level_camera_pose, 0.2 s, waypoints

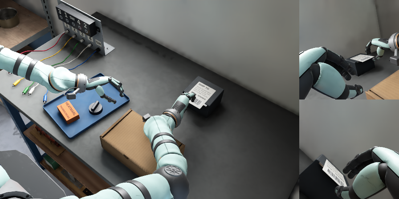R 145 833 683, 43 73 53, 45 -69 57, 25, tips 13 20 104, 18 58 105, 4 58 105. L -103 795 681, 65 70 -29, -72 44 -55, 20, tips 13 -23 105, 18 -56 106, 4 -56 106. Base. Camera 928, 1 76 65, 100 -1 0
R536708421543573553545431557025t500500500i500500500m500500500 L474699420565570471428544445020t500500500i500500500m500500500 B500500500

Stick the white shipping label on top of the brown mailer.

R540711425 Lt500500499i500500499m500499500
